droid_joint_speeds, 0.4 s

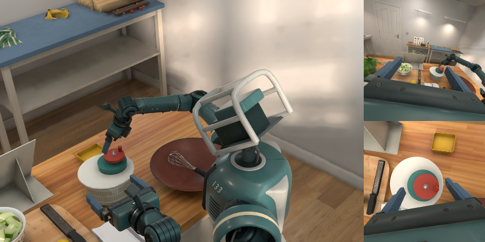R joints 79 71 -66 101 -112 87 50, 517 -425 223, 40 -17 -90, -38 -92 0, 102. L joints 63 53 10 117 -77 80 5, 378 253 568, 62 -78 -7, -78 -62 -4, 110. Torso joints 496. Base. Camera 157 1150 1345, 4 -84 -55, -100 -2 -5

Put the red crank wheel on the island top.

[-0.03, 0.00, 0.01, 0.00, -0.01, -0.01, 0.02, 0.05, 0.00, 0.00, 0.00, 0.00, 0.00, 0.00, 0.00, 0.00, 0.000, 0.000, 0.000, 0.000]
